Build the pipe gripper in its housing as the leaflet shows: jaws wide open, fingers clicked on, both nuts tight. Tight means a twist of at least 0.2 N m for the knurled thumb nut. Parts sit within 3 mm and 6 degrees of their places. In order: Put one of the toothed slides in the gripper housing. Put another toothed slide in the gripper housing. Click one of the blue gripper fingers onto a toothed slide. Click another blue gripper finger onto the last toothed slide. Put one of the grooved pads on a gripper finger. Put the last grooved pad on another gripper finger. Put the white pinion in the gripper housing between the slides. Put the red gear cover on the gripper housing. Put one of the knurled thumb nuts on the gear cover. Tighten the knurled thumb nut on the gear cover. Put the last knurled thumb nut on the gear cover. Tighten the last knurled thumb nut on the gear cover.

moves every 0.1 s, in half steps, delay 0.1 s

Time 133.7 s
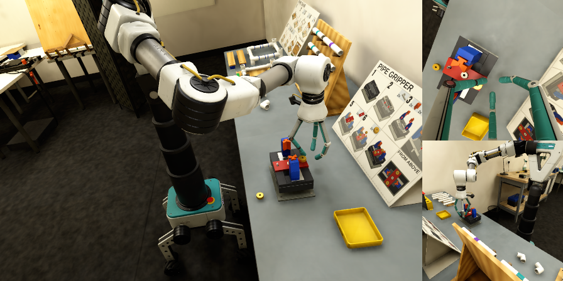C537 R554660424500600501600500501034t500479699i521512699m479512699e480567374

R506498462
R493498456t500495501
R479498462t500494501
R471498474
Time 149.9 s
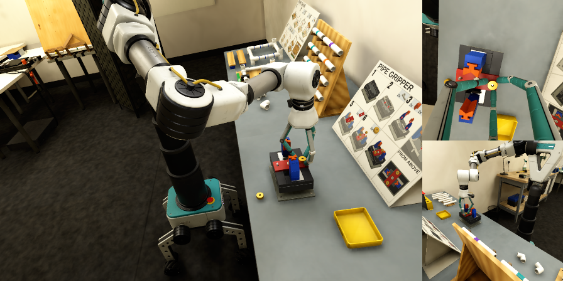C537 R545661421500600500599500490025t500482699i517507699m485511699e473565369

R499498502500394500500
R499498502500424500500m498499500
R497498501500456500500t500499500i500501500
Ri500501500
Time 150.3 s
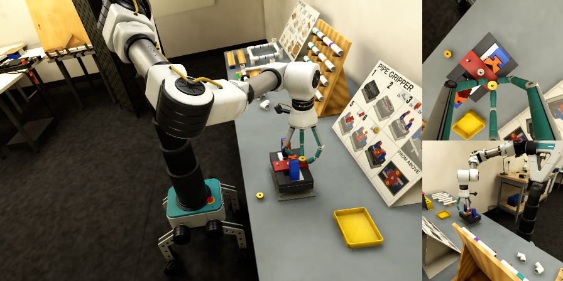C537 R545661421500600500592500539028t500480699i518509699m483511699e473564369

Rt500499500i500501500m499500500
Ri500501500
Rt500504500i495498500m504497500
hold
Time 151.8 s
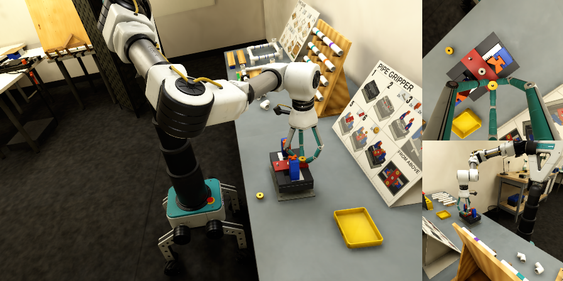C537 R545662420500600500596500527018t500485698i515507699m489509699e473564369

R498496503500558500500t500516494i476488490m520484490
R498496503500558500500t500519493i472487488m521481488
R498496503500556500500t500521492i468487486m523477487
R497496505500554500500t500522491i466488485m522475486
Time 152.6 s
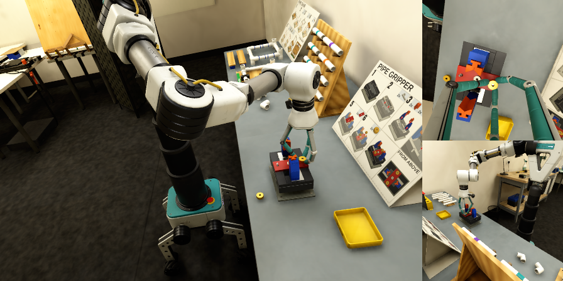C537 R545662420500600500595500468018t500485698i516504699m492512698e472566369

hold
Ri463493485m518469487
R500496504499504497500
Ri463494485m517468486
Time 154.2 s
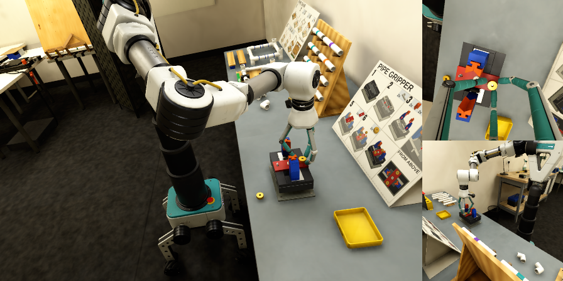C537 R545661421500600500597500477035t500476699i520512699m480513699e472566369

Ri501500500m499499500
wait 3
R497498501
hold
hold
R499498502500472500500t500503500i497499500m503498500
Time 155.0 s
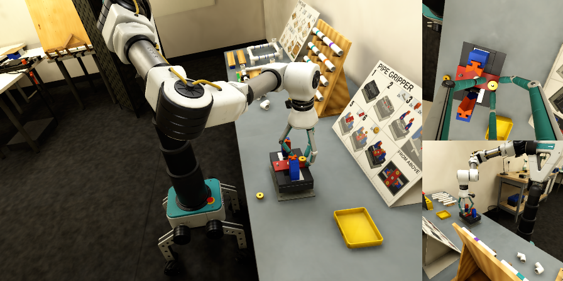C537 R545661420500600500597500477036t500476699i521512699m479513699e472566369

R499498502500444500500t500507498i491495497m509494497
R499498502500418500500t500501500i499499500m501499500
R498496503498408499500t500504499i495497499m505497499e504486498
R497496501498420499500t500513496i484490494m515492495
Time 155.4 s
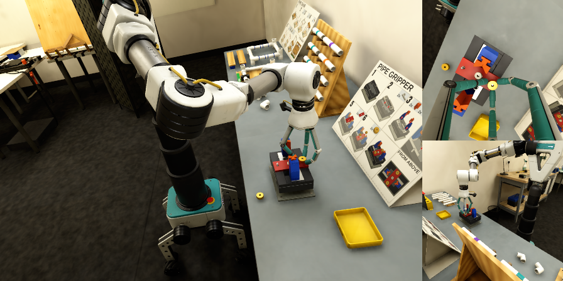C537 R545661421500600500597500522024t500481698i516509698m484509698e473565369

R497496501500440500500t500522492i473484489m526485489
R497498501500466500500t500496502i504502502m495503502
Rt500494503i506502502
Rt500493503i507502502m493506503
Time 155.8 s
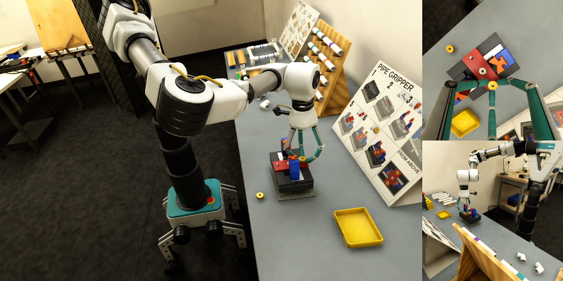C537 R545661420500600500591500542025t500481699i516510699m484509699e473564369

Rt500500501i502500501m500501502
Rt500506500m504498500
Rt500507499m506497499
Rt500507499i500500499m506496499
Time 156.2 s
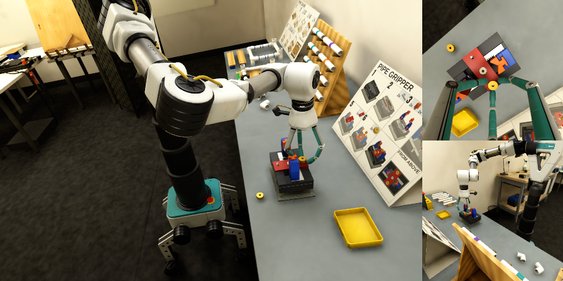C537 R545662420500600500591500542024t500483700i518510700m485509700e473564369

Rt500502500m505497500
Rt500506498i493496498m506496498
Rt500514495i481490494m516490493
Rt500520492i476486491m523487489
R498496503500502500500t500522491i474485489m526485487
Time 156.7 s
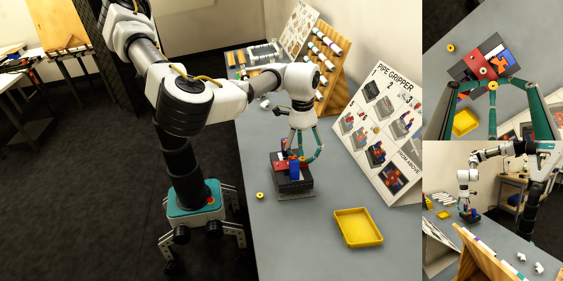C537 R545662420500600500591500542019t500485699i515508699m487507699e473564369

R498496503500512500500t500523491i473484488m528484487
R500496504500524500500t500525490i469482485m531482484
R500496504500538500500t500528488i465480482m535480481
R500494504500550500500t500531486i461478479m537477478
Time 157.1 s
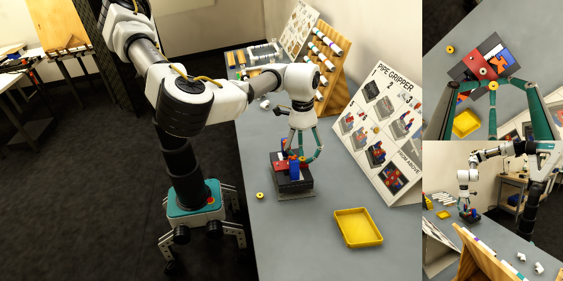C537 R545662420500600500595500531017t500486699i516507699m489508699e473564369

R500494504500558500500i460480479m536477479
R499494506500560500500i458482479m534475480
R499494509500558500500i456484479m531474481
R499494509501556498500t500530487i454487479m529472481
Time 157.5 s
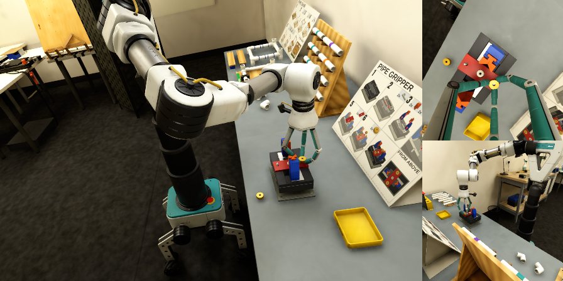C537 R544662419499600500600501499018t500487698i519503699m494511698e472565369

R501494510499554497500i453489479m527470481
R502494504498550499500i456491480m530467479
R502494504500542500500i456493480m529465479
R503494502500532500500i456495480m528463479
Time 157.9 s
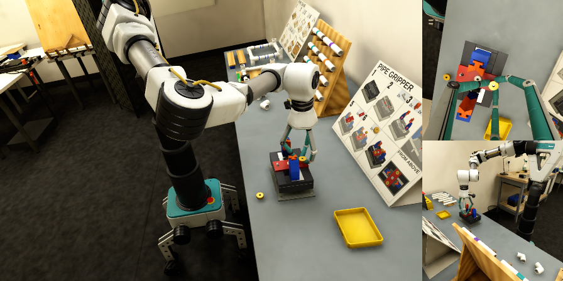C537 R544662420500600500596500473017t500487698i516500698m493514698e472566369

R503494502501520498500i455497480m526461478
Ri455499480m525459478
R502494501t501530487i455501481m524457478
hold
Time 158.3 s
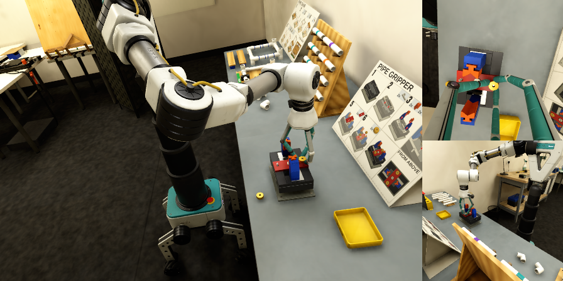C537 R544662421499600500593501463017t500487698i516499698m493514698e472566369

Rt501530487i454503481m523455477
Rt501530487i454504481m523453477
R502494501498500499500t501515494i475501492m518481490
R502494501498492499500t500499500i500499500m500500501
R502494501498484499500i501500500m499500500
R502494501501476498500t500499500i501501500m498500500
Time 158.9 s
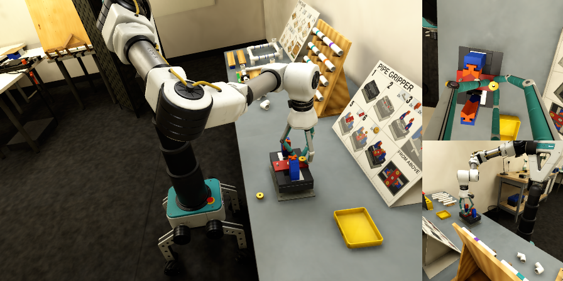C537 R544662420500600500594500467021t500485699i518499698m493515699e472566369

R501496503500478500500t500499500i501502500m498500500
R499496502500486500500t500499500i501503500m498501500
Rt500493500i504508500m491501500
Rt500492500i503509501m490499500
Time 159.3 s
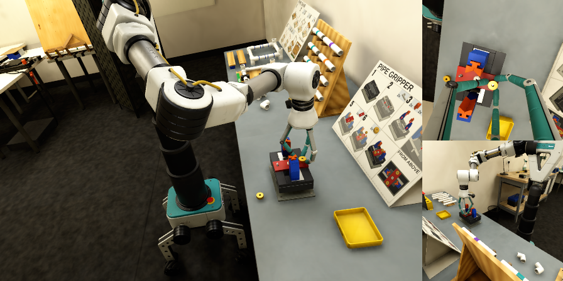C537 R545661420500600500597500477026t500481699i520503698m489516699e472566369

Ri502508501m491498500
Rt500498501i500505501m495498501
R499496502m498498501
R499486502m499499500
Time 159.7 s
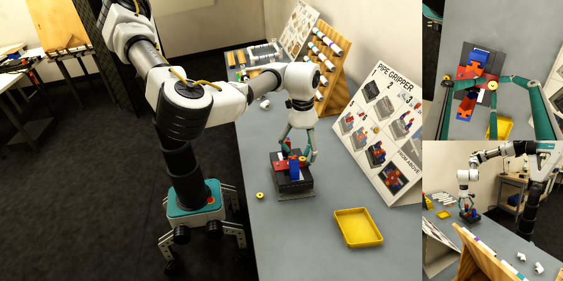C537 R545661420500600500597500477036t500475700i521511699m479513700e472566369

R499468502e500480493
R496440502500498500500
R493416500500494500500
R488404497500484500500
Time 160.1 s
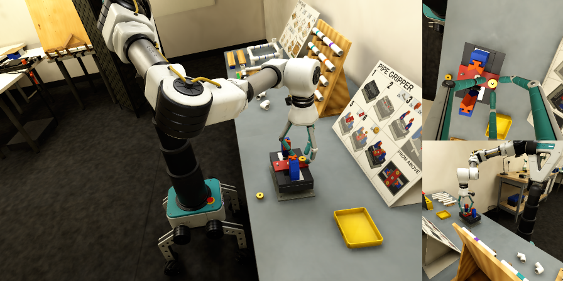C537 R545655420500600500597500477036t500475700i521511699m480513699e472562368

R478408494500468500500i500501500
R464430490500446500500
R453452486500428500500
R443474482499416502500
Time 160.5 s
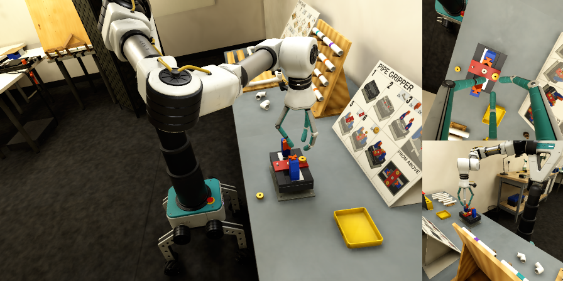C537 R540641419501600500600499504036t500475700i521512699m480513699e467555364

R440490480499412502500
R440500480499408502500
R440502480500408500500
R440502480500408500500
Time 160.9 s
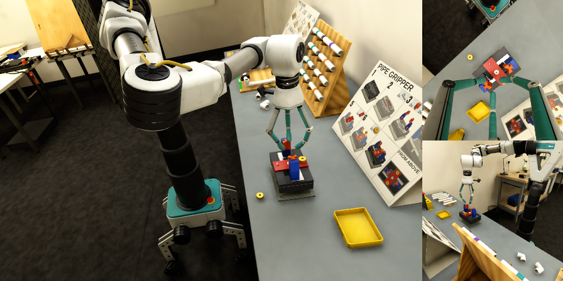C537 R530640415500600500584500554036t500475700i521512699m480513699e459551360

R440502480500408500500
R440504480499408502500
R440502480499406502500
R440502480500406500500
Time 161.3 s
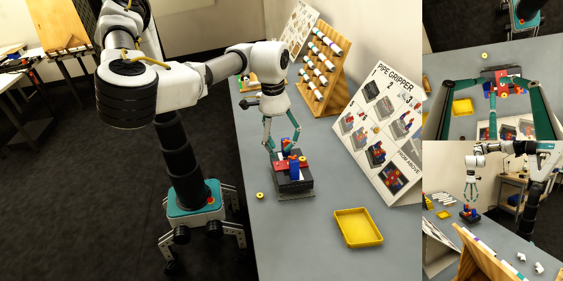C537 R520641411500600500544500590036t500475700i521512699m480513699e450545357

R438506479500408500500
R441516481500410500500
R445530483500416500500
R454548487500432500500
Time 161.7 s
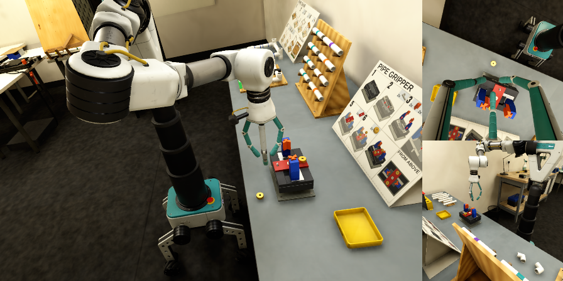C537 R511644407500600500493500600036t500475700i521512699m480513699e442539355

R466564491500450500500
R478574494500470500500
R488580497500484500500
R495582501500492500500
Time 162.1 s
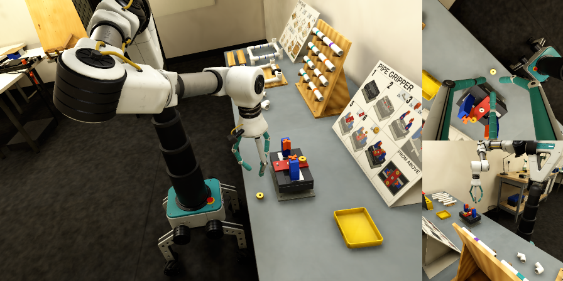C537 R507654406500600500471500596036t500475700i521512699m480513699e442541355

R496584502
R496584502
R497580501
R498566503
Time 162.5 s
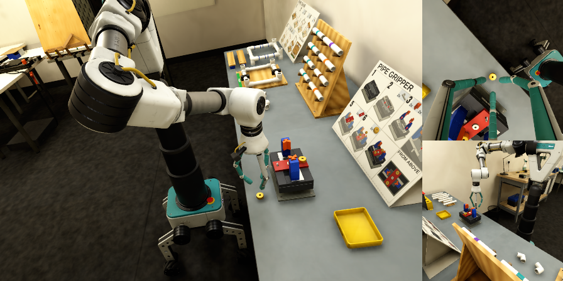C537 R506669406500600501469499595036t500475700i521512699m480513699e446549356

R499548502
R499528502
hold
hold
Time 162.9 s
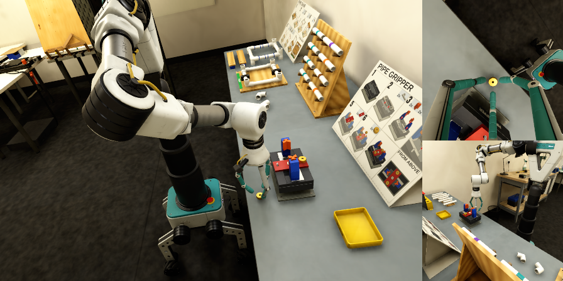C537 R506677406500600501469499595036t500475700i521512699m480513699e448552357

hold
R498498503
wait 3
R497502501e504496500
R496508502
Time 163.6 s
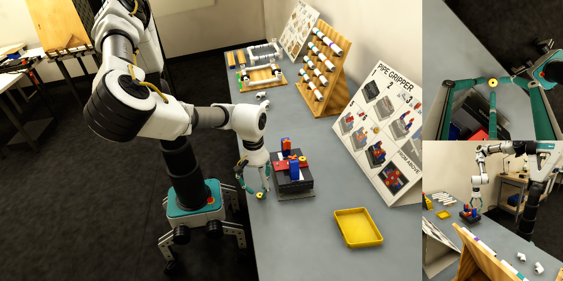C537 R506677406500600500469500595036t500475700i521512699m480513699e448553357

R499516502
R498520503
R498520503
R498516503
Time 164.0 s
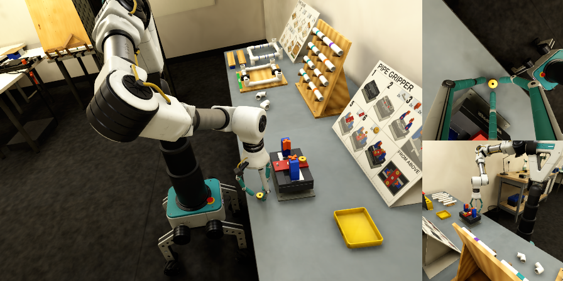C537 R506680406500600500469500595036t500475700i521512699m480513699e450554358

hold
hold
hold
R497498501t500504499i498499500m501498500
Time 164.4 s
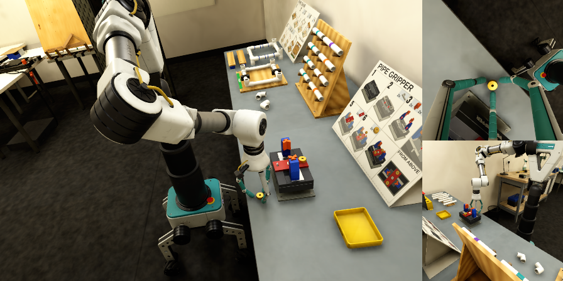C537 R506682406500600501469500595036t500476700i521512699m480512699e450555358

Rt500506499i496498500m503497500
Rt500505500
Rt500504500i496498500m504498500
Rt500504500i496497500m504498500
Rt500505500
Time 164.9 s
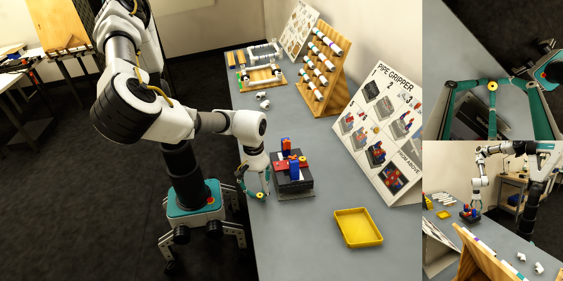C537 R506682406500600500469500595025t500482699i516510699m483509699e450555358

Ri496498500m503498500
Rt500501500i498499500m502499500
Rt500504498i493496497m507496497
Rt500509496i488493495m512493495
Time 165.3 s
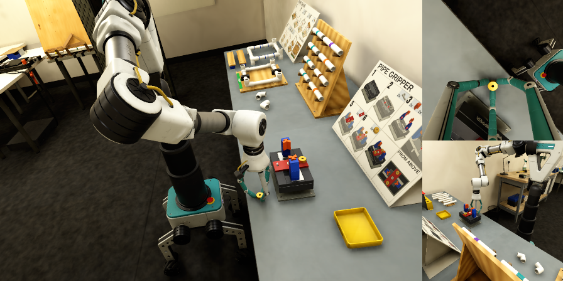C537 R506682406500600500469500595021t500484699i514508700m485509699e450555358

Rt500510496i486492494m514492494
Ri487493495m513492495
hold
hold
R499484502
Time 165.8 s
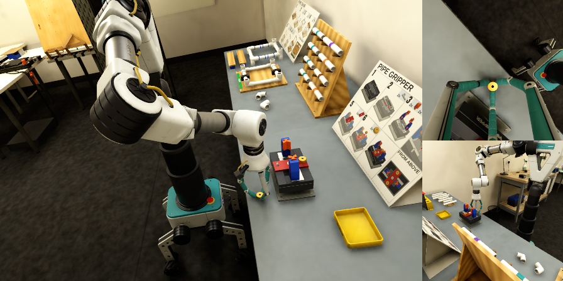C537 R506682406500600500469500595019t500485698i513508699m485508699e450555358

R499466502
R501434503500498500500
R500410504500494500500
R505398508500480500500
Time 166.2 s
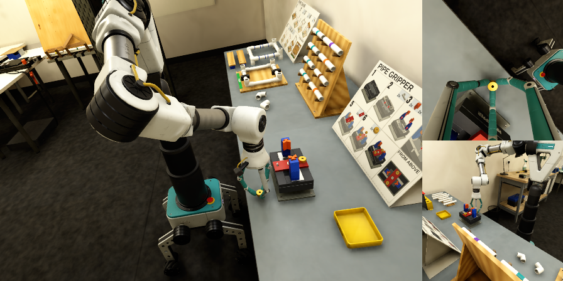C537 R506676406500600501468500595019t500485698i513508699m485508699e448550357

R511402513500464500500
R518418520499442502500
R528434524499426502500
R530452527499414502500
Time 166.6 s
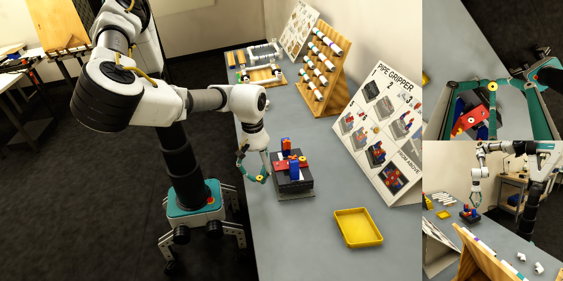C537 R509659408500600500442500582019t500485698i513508699m485508699e446546356

R534464529500408500500
R534472529500406500500i487494496
R534476529500404500500
R534478529500404500500
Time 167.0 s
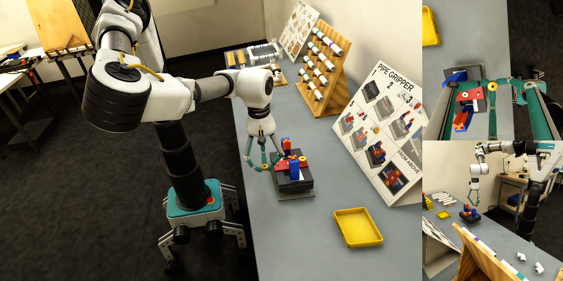C537 R514655412500600500412499547019t500485698i513508699m485508699e451548357

R535476530500406500500
R534478529501408498500e532506510
R532482528500412500500
R526502523498422499500
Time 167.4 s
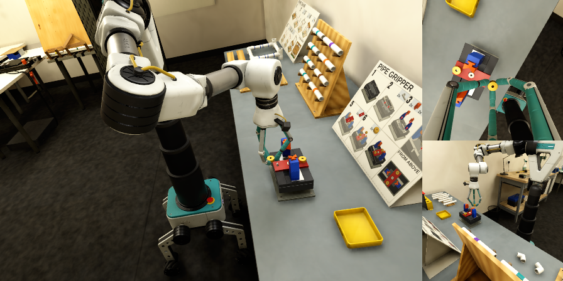C537 R521651418499600500401500487019t500485698i513508699m485508699e457551359

R521522520498436499500
R512534514501458498500
R507534509
R500524504
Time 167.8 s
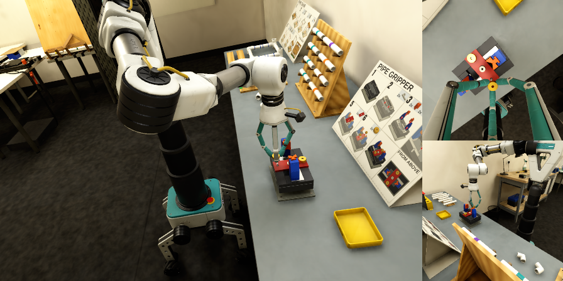C537 R524656420500600500409500459019t500485698i513508699m485508699e461554361

R498514503
hold
hold
hold
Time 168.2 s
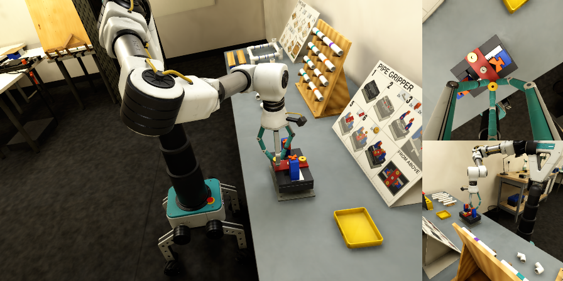C537 R524658420500600501409500458019t500485698i513508699m485508699e461555361

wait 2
R499498502498500503500
R502500501
R503502502499500506500
R502504501499500506500
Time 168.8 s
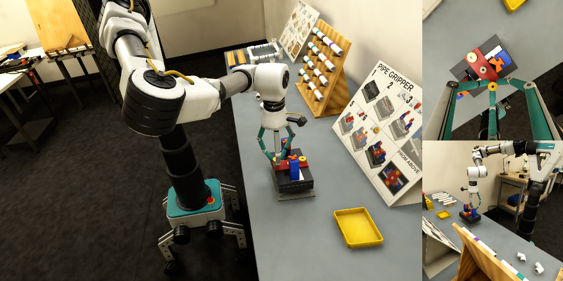C537 R525658420498600500409498459019t500485698i513508699m485508699e462556362

R499508502
R498510503t500508498i487494495m514492495
R498510503
R499508502
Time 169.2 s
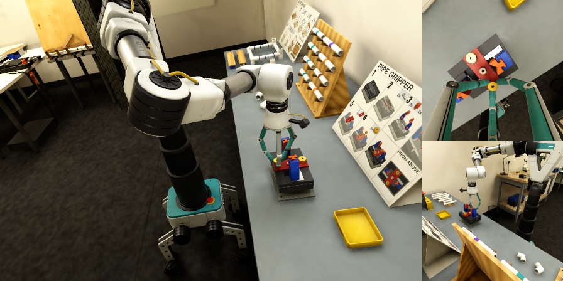C537 R525660420496600500409496459019t500485699i513508699m485508699e464557363

R497504501
hold
hold
R497500501500514500500
